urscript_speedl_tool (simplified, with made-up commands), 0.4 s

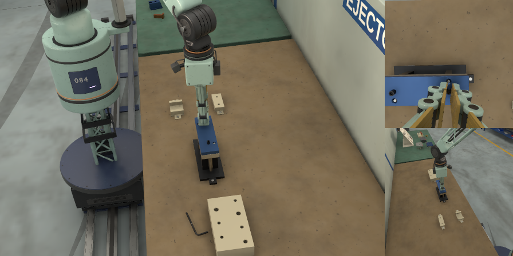R -32 947 1235, 0 100 0, 5 0 100, 8. Base. Camera 1944, -5 62 78, 100 7 0

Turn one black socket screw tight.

speedl(in_tool([0.000, 0.000, 0.000, 0.01, 0.01, 1.50]), a=5)
rq_move(254)
set_base([0.000, 0.000, 0.000])
